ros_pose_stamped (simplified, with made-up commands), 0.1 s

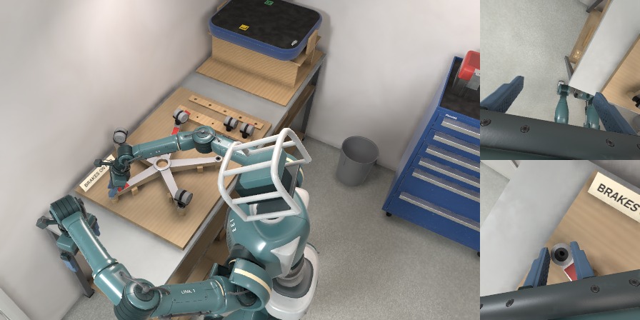R 687 -111 100, 34 25 -91, 57 -82 -1, 33. L 508 261 368, 0 0 -100, 0 -100 0, 110. Base. Camera -53 697 1476, 17 -63 -76, -95 -31 5
right_pose: {position: {x: 0.6868, y: -0.1107, z: 0.1002}, orientation: {x: -0.932, y: -0.291, z: -0.206, w: 0.069}}
right_gripper: {position: 0.0334}
left_pose: {position: {x: 0.5079, y: 0.2606, z: 0.3684}, orientation: {x: -1.000, y: 0.000, z: -0.001, w: 0.000}}
left_gripper: {position: 0.1100}
base: {forward: 0.0000, left: 0.0000, turn_left: 0.000}

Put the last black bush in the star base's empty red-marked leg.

right_pose: {position: {x: 0.6868, y: -0.1112, z: 0.1052}, orientation: {x: -0.932, y: -0.291, z: -0.206, w: 0.069}}
right_gripper: {position: 0.0715}
left_pose: {position: {x: 0.5079, y: 0.2604, z: 0.3685}, orientation: {x: -1.000, y: 0.000, z: -0.001, w: 0.000}}
base: {forward: 0.0001, left: 0.0000, turn_left: 0.000}
